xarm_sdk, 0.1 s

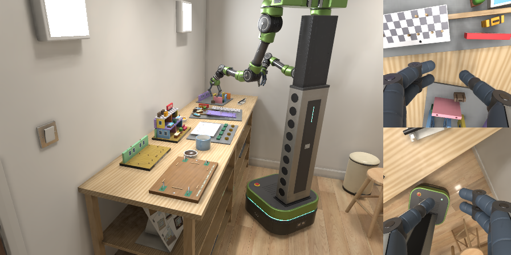R 503 -101 1043, 8 1 -100, 34 -94 2, 36, tips 0 -27 146, 12 26 147, -12 26 147. L 606 317 966, 0 0 -100, 73 68 0, 36, tips 0 27 146, 12 -26 147, -12 -26 147. Base. Camera -1397 1495 1537, 84 -40 -35, -43 -90 0
right.set_servo_cartesian([503.0, -100.9, 1043.2, 179.0, -4.3, 19.7])
right.set_gripper_position(240)
right.move_thumb(0.0, -26.8, 145.7)
right.move_index(11.5, 25.9, 146.9)
right.move_middle(-11.5, 25.8, 146.9)
left.set_servo_cartesian([606.0, 316.9, 965.9, -179.8, -0.1, 133.1])
left.set_gripper_position(242)
left.move_thumb(0.0, 26.9, 145.8)
left.move_index(11.5, -25.9, 147.0)
left.move_middle(-11.5, -26.3, 146.9)
base.move(0.0, 0.0, 0.0)

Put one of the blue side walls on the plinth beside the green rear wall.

right.set_servo_cartesian([502.8, -100.4, 1043.5, 178.9, -4.3, 19.7])
right.set_gripper_position(243)
right.move_thumb(0.0, -27.5, 146.3)
right.move_index(11.5, 26.2, 147.0)
right.move_middle(-11.5, 26.2, 147.0)
left.set_servo_cartesian([605.8, 317.3, 966.0, -179.8, 0.0, 133.1])
left.set_gripper_position(237)
left.move_thumb(0.0, 26.8, 145.8)
left.move_index(11.5, -25.8, 147.0)
left.move_middle(-11.5, -26.2, 147.0)
base.move(35.3, -35.9, 0.0)
